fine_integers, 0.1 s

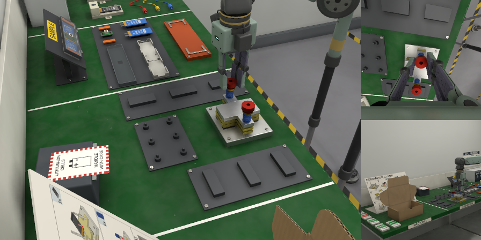R 578 243 98, 0 0 -100, -94 -34 0, 27. Base. Camera 758 946 589, -6 -76 -65, -99 11 -3
57782,24279,9833,-25668,18112,40,2683,0,0,0

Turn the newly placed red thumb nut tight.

57748,24276,9845,-25447,18420,39,1769,-19,-7,2
